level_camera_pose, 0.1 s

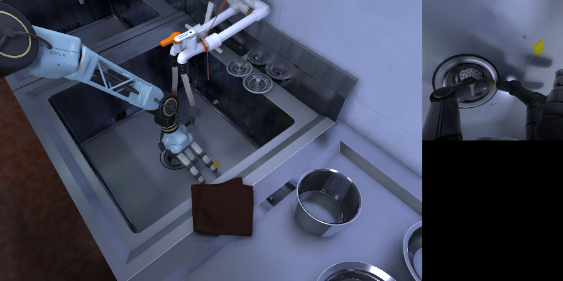R -123 944 599, 18 97 -15, 72 -23 -65, 12, tips 0 -19 158, 30 125 157, 0 16 160, -30 125 157. Camera 945, -2 80 59, 100 3 0
R469736400518597485572477435012t500500500i500500500m500500500r500500500

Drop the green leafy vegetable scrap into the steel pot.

R469737400518597485572477435001t500506497i500495504m500491495r500495504
